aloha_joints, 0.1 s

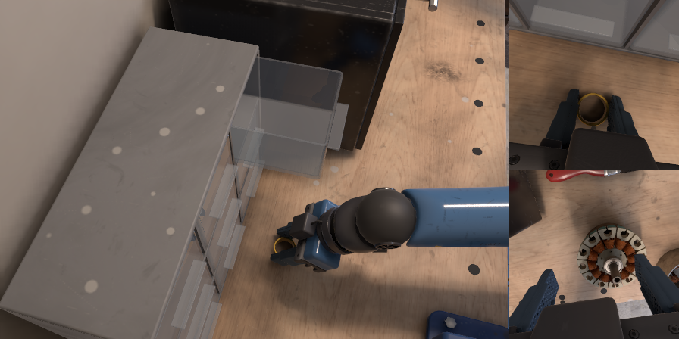R joints 20 49 65 0 -114 -20, 647 -422 164, 0 0 -100, 0 -100 0, 94. L joints 12 47 36 9 -49 -16, 794 346 20, 57 1 -82, 1 -100 0, 37. Torso joints 716. Camera 755 611 737, 15 -48 -87, -97 -26 -3
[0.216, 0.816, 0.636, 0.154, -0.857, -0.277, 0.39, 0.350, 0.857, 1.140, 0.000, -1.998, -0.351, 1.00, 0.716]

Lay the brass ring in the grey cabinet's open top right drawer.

[0.220, 0.739, 0.823, 0.144, -0.967, -0.262, 0.29, 0.351, 0.855, 1.145, 0.000, -2.000, -0.351, 1.00, 0.716]
